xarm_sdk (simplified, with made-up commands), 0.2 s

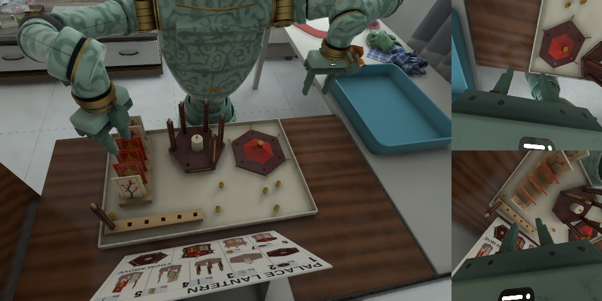R 578 -300 272, 0 2 -100, -84 54 1, 36. L 438 255 249, 0 1 -100, -9 -100 -1, 52. Base. Camera 954 -164 721, -57 17 -80, 20 98 7
right.set_servo_cartesian([578.2, -299.9, 272.3, 179.1, 0.9, -122.5])
right.set_gripper_position(281)
left.set_servo_cartesian([438.0, 254.7, 249.3, -179.5, -0.2, -5.1])
left.set_gripper_position(404)
base.move(0.0, 0.0, 0.0)

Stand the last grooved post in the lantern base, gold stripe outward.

right.set_servo_cartesian([628.1, -338.9, 253.2, 179.9, 0.8, -142.1])
left.set_servo_cartesian([438.3, 254.9, 249.1, -179.5, -0.1, -5.1])
base.move(0.0, 0.1, 0.0)
